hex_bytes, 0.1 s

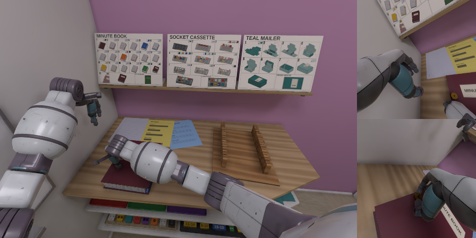R -339 684 585, -4 100 6, -55 -7 83, 7, tips 19 38 132, 26 78 135, 9 54 80. L -421 455 684, -1 100 6, 25 6 -97, 52, tips 21 -22 153, 30 -94 154, 6 -94 154. Base. Head -26 34. Camera 737, 0 56 83, 100 0 0

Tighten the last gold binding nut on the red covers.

7FC7F87FF8127F284BFFF8008008008008008008008008008008008008008008009018008008008008008008008008008007FE7FB800800
